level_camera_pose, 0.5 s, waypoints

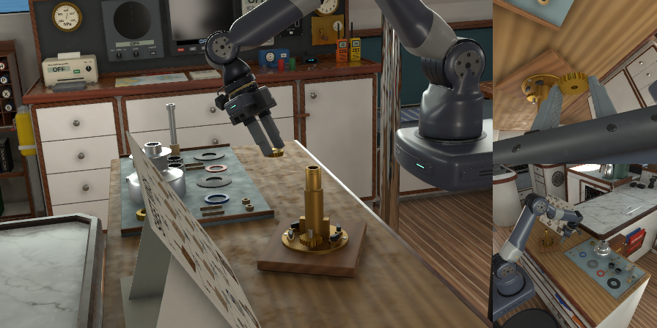R 34 354 1226, 42 87 -26, 54 0 84, 37. Base. Camera 1368, -2 30 95, 100 6 0
R508588557542587474554500584037 B500500500

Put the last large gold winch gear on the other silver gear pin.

R524593535513587452596501526031
